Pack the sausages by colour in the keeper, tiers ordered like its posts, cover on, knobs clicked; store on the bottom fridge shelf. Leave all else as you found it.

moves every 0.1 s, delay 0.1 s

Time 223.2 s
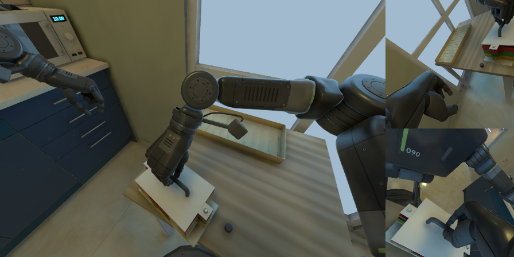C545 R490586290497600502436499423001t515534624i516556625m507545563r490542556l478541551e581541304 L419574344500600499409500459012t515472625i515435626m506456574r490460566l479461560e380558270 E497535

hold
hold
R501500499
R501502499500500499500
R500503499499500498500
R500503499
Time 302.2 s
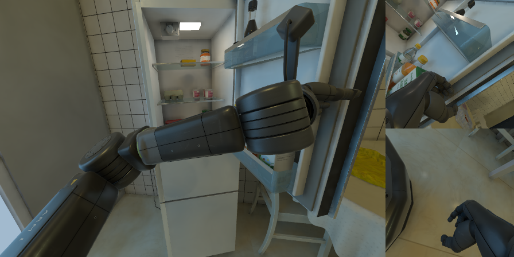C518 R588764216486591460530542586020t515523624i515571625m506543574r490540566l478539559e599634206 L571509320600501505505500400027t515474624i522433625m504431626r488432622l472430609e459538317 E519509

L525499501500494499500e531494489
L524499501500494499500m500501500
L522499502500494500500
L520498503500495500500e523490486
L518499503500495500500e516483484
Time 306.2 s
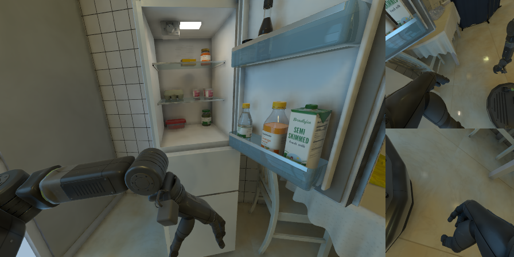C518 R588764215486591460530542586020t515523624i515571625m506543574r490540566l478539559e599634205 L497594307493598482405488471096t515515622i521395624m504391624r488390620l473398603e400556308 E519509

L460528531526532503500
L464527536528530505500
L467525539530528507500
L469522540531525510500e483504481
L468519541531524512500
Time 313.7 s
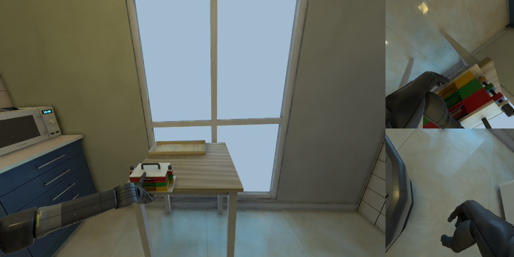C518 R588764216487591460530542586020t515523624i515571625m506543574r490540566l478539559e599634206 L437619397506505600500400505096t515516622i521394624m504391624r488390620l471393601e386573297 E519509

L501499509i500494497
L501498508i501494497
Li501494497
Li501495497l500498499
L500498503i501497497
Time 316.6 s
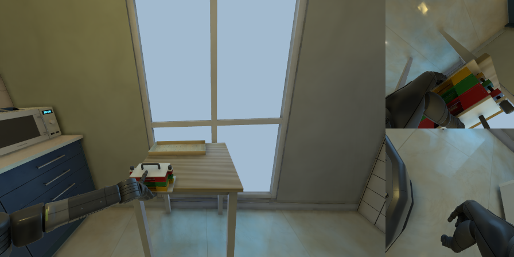C518 R588764216487591460530542586020t515523624i515571625m506543574r490540566l478539559e599634206 L437619401505505600501400505096t515509624i521393623m504398625r488397622l472396603e389573299 E519509

Li499516504m500519500r500506501l500502501
Ll500502501
Ll500502501
Ll500503501
hold
Lt499464503i500515504
Ll500503502
hold
Ll499502501
Lr501506501l499502501
Lt499465503l500501500
Ll500498499
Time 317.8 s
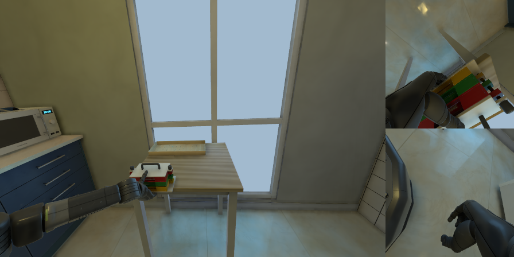C518 R588764216487591460530542586020t515523624i515571625m506543574r490540566l478539559e599634206 L437619401506506600501400506096t515509624i521393623m504398625r487397622l472397603e389573299 E519509

hold
hold
Ll500501501
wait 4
Lm501519500
hold
Lt498466503
hold
hold
hold
Lt499466503i500515503
hold
Li500514503
Ll500501501
Lr500507501
Ll500502501
Ll500503502
Ll500503502
L500500500i499512503l500503502
hold
hold
Ll500502501
hold
L500501500501500499500
L500502499503501499500l500501500
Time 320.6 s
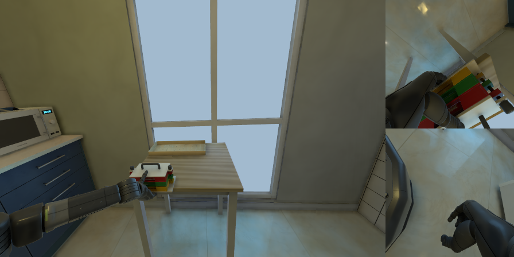C518 R588764216487591460530542586020t515523624i515571625m506543574r490540566l478539559e599634206 L437619401506506600501400505096t515509624i520395623m504398626r488397622l472397603e389573299 E519509

L499503498506501499500l500501500
L499504497508501499500t499467504l500499500
L499505497509501499500l500499499
L499505497509500499500
L499505497509500499500t499465504i500511503l500498499
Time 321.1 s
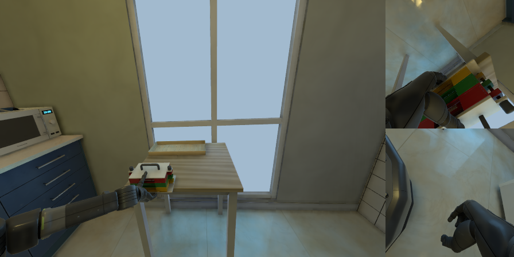C518 R588764216487591460530542586020t515523624i515571625m506543574r490540566l478539559e599634206 L437619400507496600500400496096t514511623i520395623m504398626r487397622l472396602e387575298 E519509

L499505497509500499500t499465504
L499505497510500499500
L500506497510501499500l500501501
L500506498510501499500l500502501
L500506498509500499500
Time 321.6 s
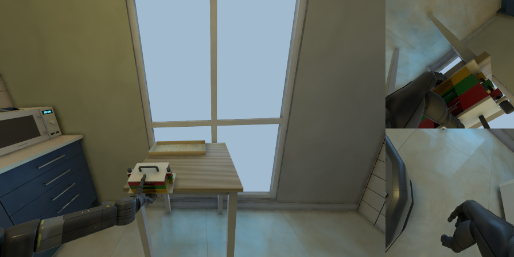C518 R588764216487591460530542586020t515523624i515571625m506543574r490540566l478539559e599634206 L437620398507480598499402480096t514510624i520394623m504398626r487397622l472394601e386579296 E519509

L499505498509500499500t500467504m500519500l500502501
L499505499509501499500t500466504l500503502
L499505499510500499500e503508501
L500505499510500499500t500466504l500502501
L500504499509501499500l500501501
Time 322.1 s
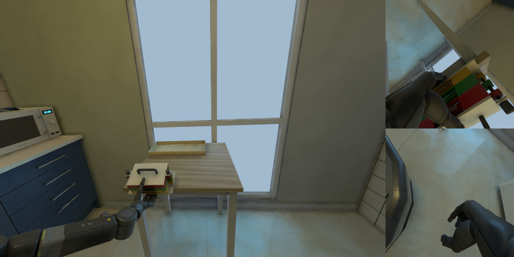C518 R588764216487591460530542586020t515523624i515571625m506543574r490540566l478539559e599634206 L437621396506464593498407464096t514510623i520394623m504398626r487397622l472398603e386583295 E519509

L500504499509501499500r501507501
L500503500509500499500t500467504l500501500
L500502500509500499500l500502501
L500500500509501499500l500503501
L500498500510501499500
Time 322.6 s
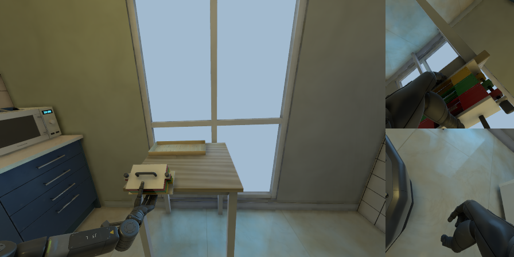C518 R588764216487591460530542586020t515523624i515571625m506543574r490540566l478539559e599634206 L437623395506450586497414450096t514510624i520394623m504398626r488397622l472398603e388588295 E519509

L500493500509500499500t500467504l499503502
L500488501508500499500r500508502
L500484501507500499500m501520500
L500481502507500498500l499502501
L500482502i501514504m501522500
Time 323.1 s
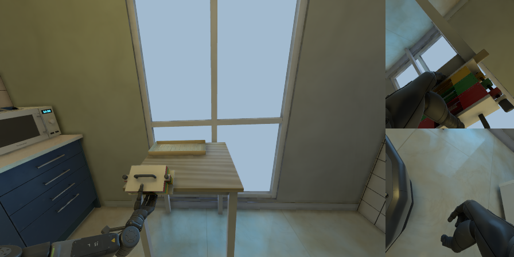C518 R588764215487591460530542586020t515523624i515571625m506543574r490540566l478539559e600634205 L437623393506441581497419441096t515508624i520392622m504396625r487396622l472397603e389591294 E519509

L501483503505500499500t500463502i500518505m500518500r501504501l501503501
L501485503l501503502
Lt498465502i500519505r500505501
Lm501521500r500507502l500504502
L501488503t497469502l500503502
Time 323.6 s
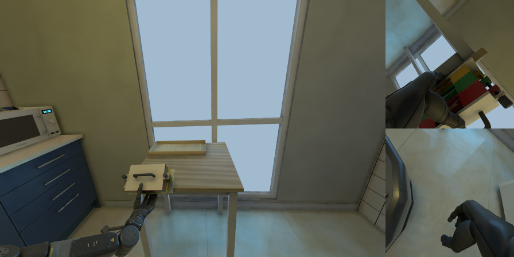C518 R589764215487591460530542586020t515523624i515571625m506543574r490540566l478539559e600634205 L437622393506440580496420441096t518504625i520389621m503394625r487394621l472396602e389590294 E519509

Ll500502501
Li501520506r501507502
Lt497467502
Ll500502501
hold
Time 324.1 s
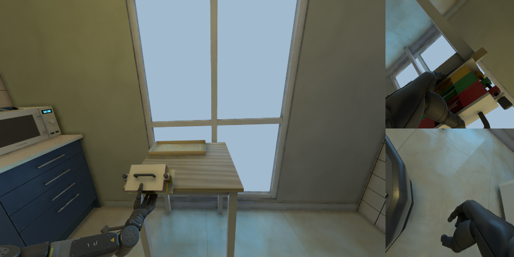C518 R588764215487591460530542586020t515523624i515571625m506543574r490540566l478539559e600634205 L437622393506440580496420441096t517505625i520389621m504394625r487393621l472395602e389590294 E519509

Lt498468502
hold
hold
hold
Li500520506
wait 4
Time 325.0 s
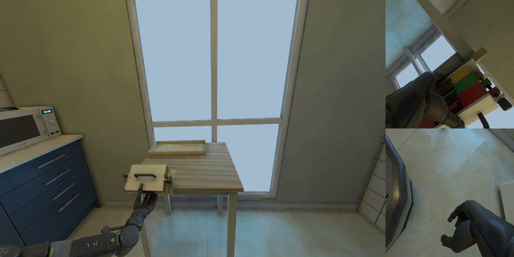C518 R588764215487591460530542586020t515523624i515571625m506543574r490540566l478539559e600634205 L437622393506440580496420440096t516505625i521389621m504394625r488393621l472394601e389590294 E519509

Li499521505l499503502
Lt499469502
Ll499504502
Ll500504503
Li500521506
Ll500503501
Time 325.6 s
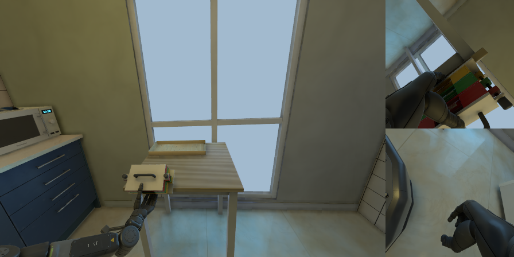C518 R588764215487591460530542586020t515523624i515571625m506543574r490540566l478539559e600634205 L437622393506440580496420441096t516505625i520390621m504394625r487393621l471395602e389590294 E519509

Li500520506l500503502
hold
L500486503l500503502
L500482503l500505503
L501477503l500505503
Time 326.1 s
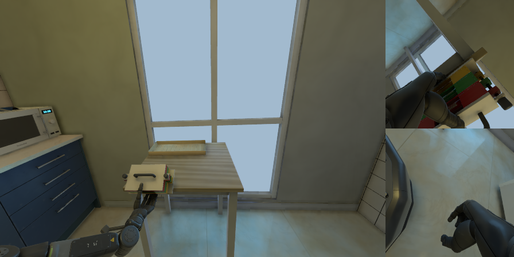C518 R588764215487591460530542586020t515523624i515571625m506543574r490540566l478539559e600634205 L437621393506441580496420441096t516505625i520389621m504394625r487393621l472395602e389590294 E519509

L501471503t500466502i500521506m500520501r500505501l500502501
L501465502
L502461499l500503501
L504459495505499499500r501504501
L505461489504498499500l500503502
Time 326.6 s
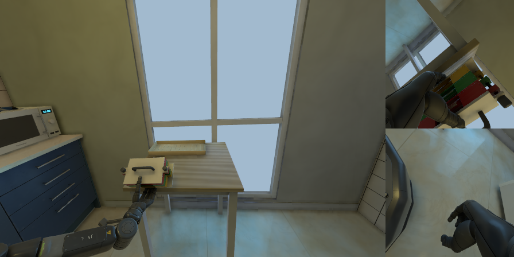C518 R588764215487591460530542586020t515523624i515571625m506543574r490540566l478539559e600634205 L437612392506440580496420440096t517504625i520387620m503393625r487393621l472395602e386586292 E519509

L507460484503498500500t498467501i501523506l500504502
L509461480503498500500l500503502
L510461478503497499500t497468501l500502501
L511461477503497499500m501522500r500505502
L511461476503497500500t497470501l500504502e497489499
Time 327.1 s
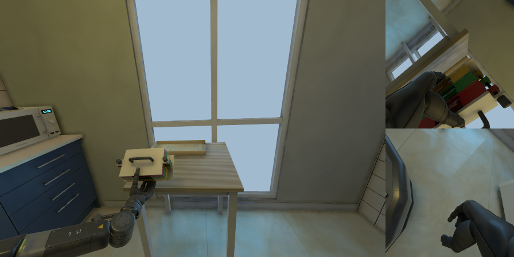C518 R588764215487591460530542586020t515523624i515571625m506543574r490540566l478539559e600634205 L441595383503440580498420440096t518502626i520388620m503392624r487392621l472394601e382580289 E519509

L511461476502497500500r500506502
L511462476502497499500r501507502l500504502
L511461476503497499500
L511461476503497500500t497469501m500522501l500504502
L512462476503497500500
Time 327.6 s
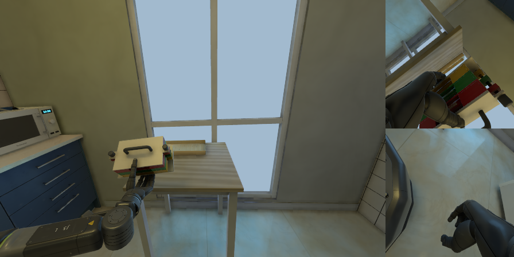C518 R588764215487591460530542586020t515523624i515571625m506543574r490540566l478539559e600634205 L446575369498441581502419441096t517502626i520388620m504393624r488392621l472396603e381575289 E519509

L511463478503498499500
L510467481503498499500r500507502
L508472483503498500500
L507477486
L505481491503499499500
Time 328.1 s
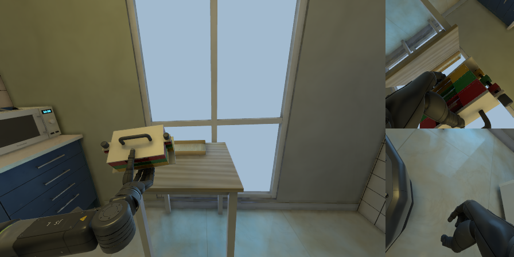C518 R588764215487591460530542586020t515523624i515571625m506543574r490540566l478539559e599634205 L450561359494442581505419442096t517502626i520388620m504393624r487392621l472397603e383573293 E519509

L503488496
Lr501507502
hold
Lt496469501
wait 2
Li501523507
hold
Ll500502501
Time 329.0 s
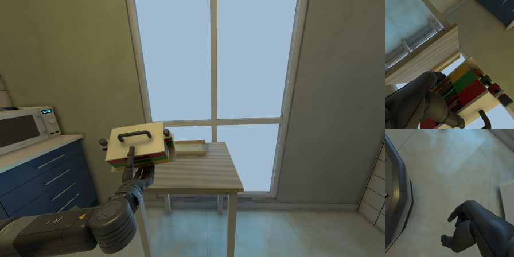C518 R588764215487591460530542586020t515523624i515571625m506543574r490540566l478539559e599634205 L451559357493442581505419442096t517502626i520388620m504393624r488392621l472397603e385573294 E519509

hold
Li501525507
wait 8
Ll500502501
Lm500522501
B502499495
Ll499502501 B505497484
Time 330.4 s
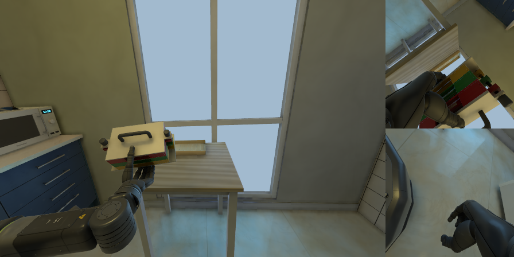C518 R588764215487591460530542586020t515523624i515571625m506543574r490540566l478539559e599634205 L451559357493441581505419442096t517502626i520387620m504393624r488392621l472396603e385573294 E519509

B508496478
L503495500502500501500 B506497483
hold
Ll500502501 B500500499
Lt498469501 B500500499
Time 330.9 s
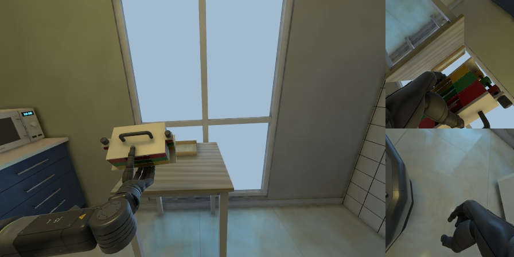C518 R587764214486591460529542586020t515523624i515571625m506543574r490540566l478539559e599634204 L451559357494442581505418442096t516503625i520387620m504393624r488392621l472396602e384573293 E519509

L500494499 B501499497
B502499496
B502499495
Li501525507l499501501 B502499494
Lt499469502 B503499493
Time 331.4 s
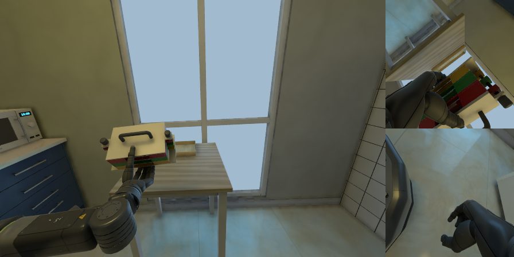C518 R588764215487591460530542586020t515523624i515571625m506543574r490540566l478539559e599634205 L451559357494442581505419442096t516502625i520387620m504393624r488392621l472396602e385573295 E519509

B503499492
Ll499500500 B503498491
Lr500507502 B503498490
B504498489
B504498488
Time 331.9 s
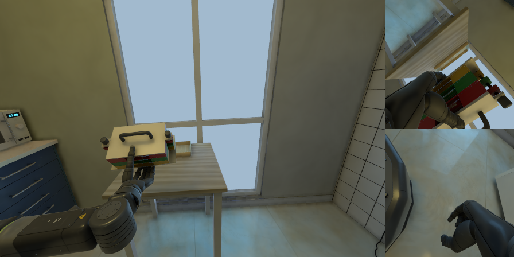C518 R588764215487591460530542586020t515523624i515571625m506543574r490540566l478539559e600634205 L451559357494442581505419442096t516504625i521387620m504393624r488392621l472394601e385573294 E519509

Lt500468502 B504498487
B505497487
B505497486
B505497486
Li500525507 B505497485
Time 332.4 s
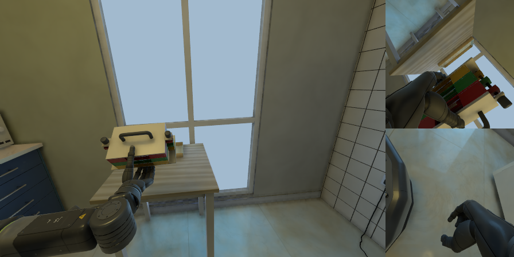C518 R588764215487591460530542586020t515523624i515571625m506543574r490540566l478539559e600634205 L451559357494442581505419442096t517503625i521387620m504393624r488392621l472394602e385573294 E519509

B505497485
B505497484
Ll500501501 B506497483
B506497483
B506497483
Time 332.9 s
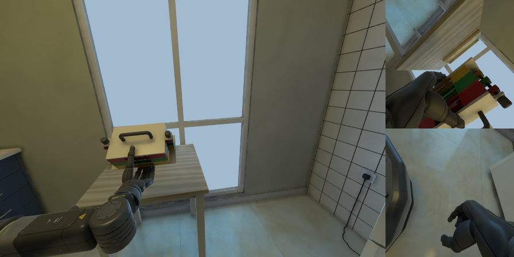C518 R588764215487591460530542586020t515523624i515571625m506543574r490540566l478539559e600634205 L451559357494442581505419442096t517503626i521387620m504393624r488392621l472394601e386573295 E519509

B506497483
B506497482
B506497482
Lt500469502 B507497482
B507497482
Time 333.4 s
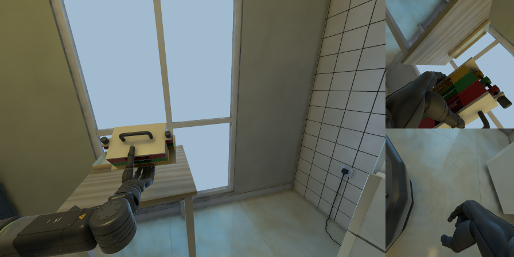C518 R588764215487591460530542586020t515523624i515571625m506543574r490540566l478539559e600634205 L451559357494442581505419442096t517503626i521387620m504393624r488392621l472394601e385573294 E519509

B506496482
B506496482
B506497483
B506497483
B506497483
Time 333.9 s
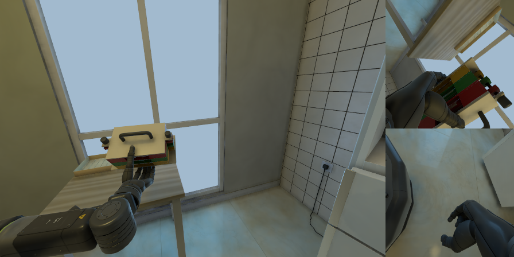C518 R588764215487591460530542586020t515523624i515571625m506543574r490540566l478539559e599634205 L451559357494442581505419442096t517503626i521387620m504393624r488392621l472394601e385573294 E519509

Li500525507 B506497483
B506497483
B505497484
B505497485
B505497485
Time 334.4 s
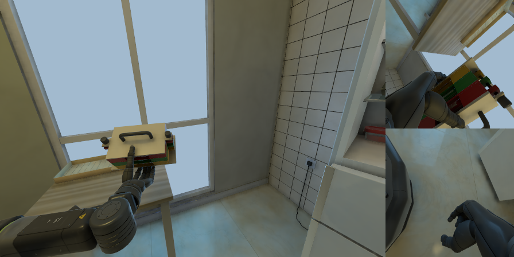C518 R588764215487591460530542586020t515523624i515571625m506543574r490540566l478539559e599634205 L451559357494442581505419442096t517503626i521387620m504393624r488392621l472394601e385573294 E519509

B505497486
B505497486
Li499525507 B505498487
B504498488
B504498489
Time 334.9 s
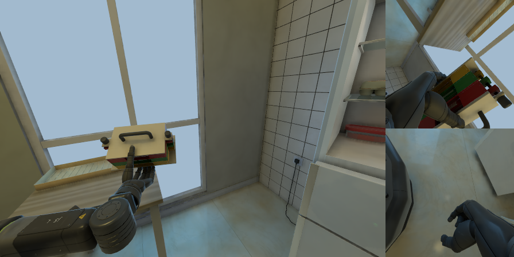C518 R588764215487591460530542586020t515523624i515571625m506543574r490540566l478539559e600634205 L451559357494442581505419442096t517503626i521387620m504393624r488392621l472394601e385573295 E519509

Lt500470502 B504498489
Li500526507 B503498490
Ll500502501 B503498491
B503499492
B503499493
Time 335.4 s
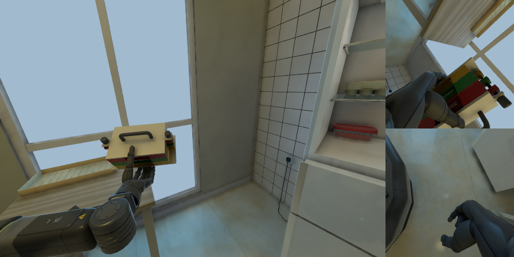C518 R588764215487591460530542586020t515523624i515571625m506543574r490540566l478539559e599634205 L451559357494442581505419442096t517503626i520387620m503393624r487392621l472394601e385573294 E519509

Lt499470502l499501500 B502499494
B501499495
B501499496
Lt498470502m501522501l500501501 B501499497
hold
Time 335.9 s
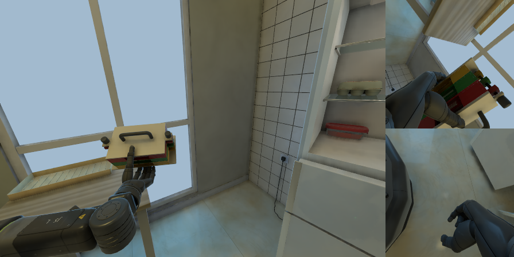C518 R588764215487591460530542586020t515523624i515571625m506543574r490540566l478539559e599634205 L451559357494442581505419442096t517503626i520387620m503393624r487392621l471394601e385573294 E519509

B501500499
B503499493
B506497482
B508496476
B507496481
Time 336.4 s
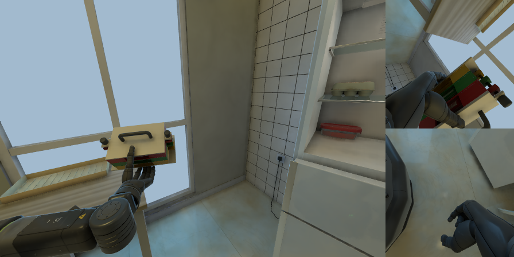C518 R589764215487591460530542586020t515523624i515571625m506543574r490540566l478539559e600634205 L451559357493442581505419442096t517503626i520387620m504393624r487392621l471394601e386573296 E519509

hold
Lr501507502l500502501 B500500499
B500500500
B500500498
B501499496
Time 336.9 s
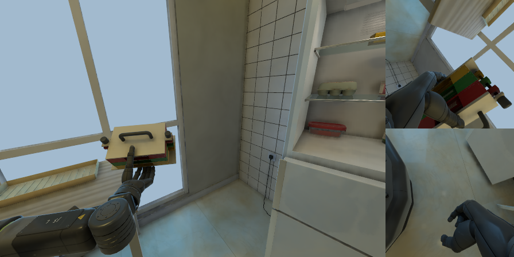C518 R588764215487591460530542586020t515523624i515571625m506543574r490540566l478539559e599634205 L451559357494442581506419442096t516503626i520387620m504393624r487392621l471394601e384573294 E519509

B502499494
B503499493
B503499493
Ll500502501 B503498492
Lt500471502r500507502 B503498491
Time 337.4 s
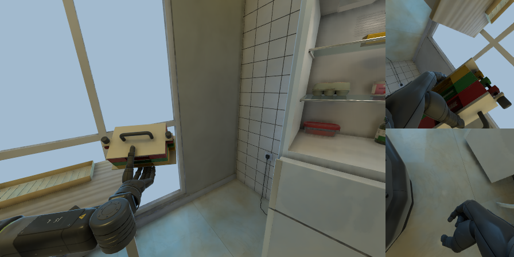C518 R588764215487591460530542586020t515523624i515571625m506543574r490540566l478539559e599634205 L451559357494442581505419442096t516503626i520387620m504393624r488392621l471394601e385573294 E519509

B503498490
B503498490
Ll500503502 B504498489
B505498488
B505498486
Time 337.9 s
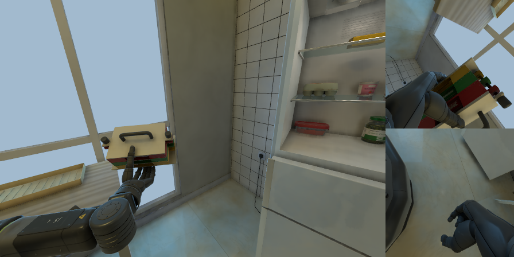C518 R588764215487591460530542586020t515523624i515571625m506543574r490540566l478539559e600634205 L451559357494442581505419442096t517503626i520387620m504393624r487392621l472394601e385573294 E519509

B504498486
Lt499471502 B505497486
B505497485
Lt498471502 B505497484
B506497484
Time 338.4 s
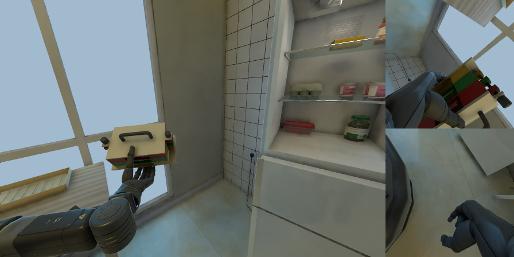C518 R588764215487591460530542586020t515523624i515571625m506543574r490540566l478539559e600634205 L451559357494442581505419442096t517503626i520387620m504393624r487392621l471395601e385573294 E519509

Ll501502501 B506497484
Lr501506502 B506497483
B506497482
B506497483
Lr500507502l500503502 B506497483
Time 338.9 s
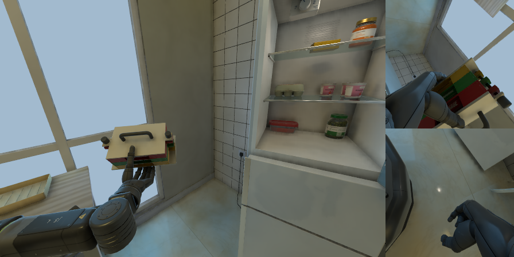C518 R588764215487591460530542586020t515523624i515571625m506543574r490540566l478539559e600634205 L451559357494442581505419442096t517503626i520387620m504393624r488392621l472394601e385573294 E519509

B506496482
B506496482
Ll500504502 B506497482
B506497482
B506497482
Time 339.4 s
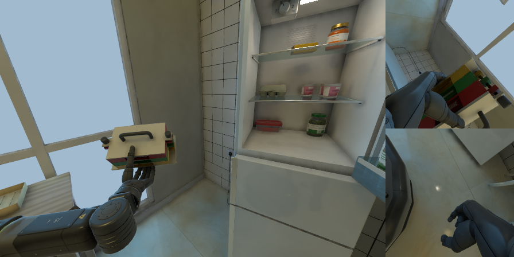C518 R588764215487591460530542586020t515523624i515571625m506543574r490540566l478539559e599634205 L451559357494442581505419442096t517503626i520387620m504393624r487392621l472395601e385573294 E519509

Ll500502501 B507497482
B507497483
B506496483
Ll500503502 B505496483
B505497484
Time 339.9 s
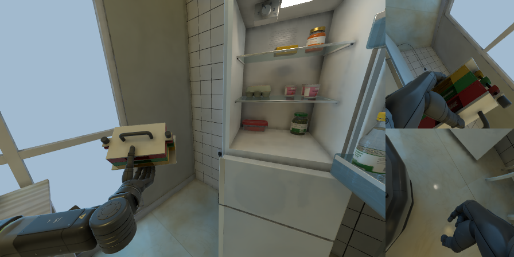C518 R588764215487591460530542586020t515523624i515571625m506543574r490540566l478539559e600634204 L451559357494442581505419442096t517503626i520387620m504393624r487392621l472394601e386573295 E519509

B506497484
Ll501504502 B506497484
Lt498472502 B505497485
B505498486
Ll500503502 B505498486
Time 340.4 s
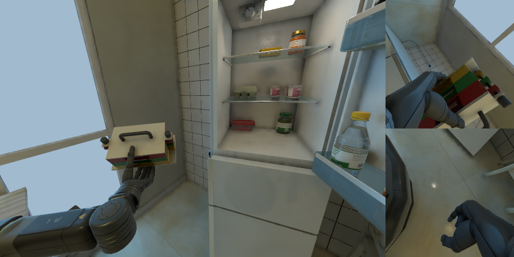C518 R588764215487591460530542586020t515523624i515571625m506543574r490540566l478539559e599634205 L451559357494442581505419442096t517503626i520387620m504393624r487392621l472395601e385573294 E519509

B505498487
B504497488
Ll500505503 B504498488
B503498489
Ll500505503 B503498490
